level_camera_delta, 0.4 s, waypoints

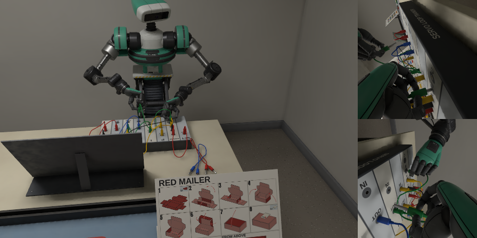R -210 771 1512, 23 66 -72, 96 -2 30, 2, tips 17 34 106, 19 57 107, 7 45 63, -10 44 56, -22 42 50. L -45 835 1528, 10 47 -88, 99 3 13, 1, tips 17 -34 106, 19 -57 108, 7 -45 63, -10 -43 56, -22 -42 51. Base. Camera 924, 0 48 88, 100 0 0

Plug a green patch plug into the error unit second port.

R500500500500500500498t501505498i501495498m500500500r500500500l501500501 L501518501501500500499t503483490i503517489m500500500r500500499l501501501 B500500500
